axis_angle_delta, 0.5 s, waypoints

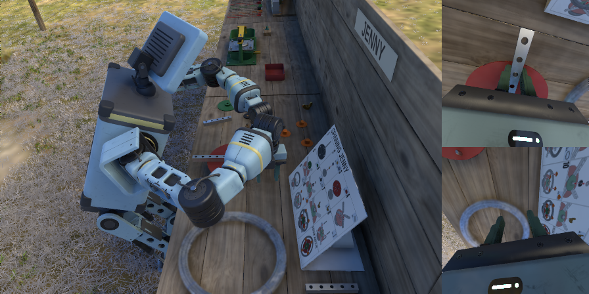R 469 -330 1045, 0 0 -100, 99 -12 0, 48. L 510 -94 940, 0 -1 -100, -26 -96 1, 20. Base. Camera 239 -1089 1811, 9 78 -62, 98 -18 -8

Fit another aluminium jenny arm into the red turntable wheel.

right position: 0.0 0.0 0.0
left position: 0.0 0.0 -0.8; rotation: -0.68 -0.72 -0.15 0.1; gripper: 0.0
base: 0.0 0.0 0.0
